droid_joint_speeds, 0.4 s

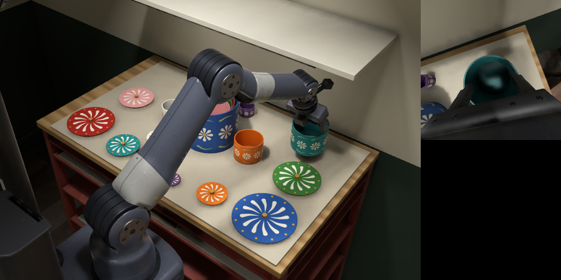R joints 11 54 58 9 41 -15, 733 -108 134, 47 1 -88, -1 -100 -2, 81. Torso joints 540. Base. Camera -366 -594 1038, 60 48 -64, 62 -78 0

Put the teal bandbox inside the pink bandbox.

[-0.20, -0.46, 0.42, 0.05, 0.04, 0.00, 0.24, 0.000, 0.000, 0.000, 0.000]
